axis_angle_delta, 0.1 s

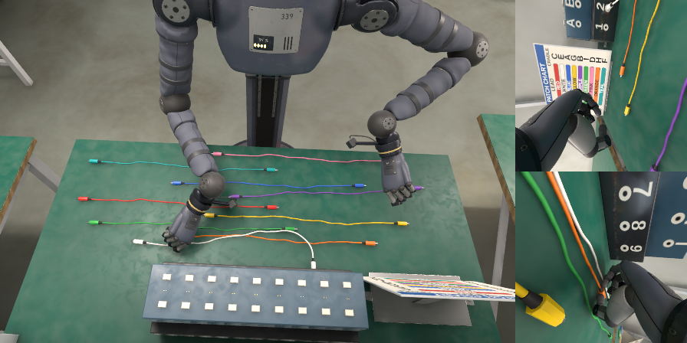R 488 -282 802, -3 -70 -71, 100 -2 -2, 3, tips 17 34 107, 18 61 108, 6 43 74, -10 40 66, -22 39 60. L 383 388 910, 19 67 -72, -96 28 0, 9, tips 18 -30 106, 18 -65 108, 6 -43 74, -10 -40 66, -22 -39 60. Base. Camera 791 -37 1760, -49 1 -87, -2 100 2

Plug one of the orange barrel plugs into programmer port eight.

right position: -0.4 0.0 -1.2; rotation: 0.07 1.00 0.00 1.2; gripper: 0.0; thumb: 0.1 0.3 0.0; index: 0.1 -0.4 0.0; middle: 0.0 0.0 0.0; ring: 0.0 0.0 -0.1; little: 0.0 0.0 0.0
left position: 0.1 -0.1 0.0; rotation: 0.47 0.88 0.01 0.1; gripper: 1.0; thumb: 0.0 0.0 0.0; index: 0.0 0.0 0.0; middle: 0.0 0.0 0.0; ring: 0.0 0.0 0.0; little: 0.0 0.0 0.0
base: 0.0 0.0 0.0
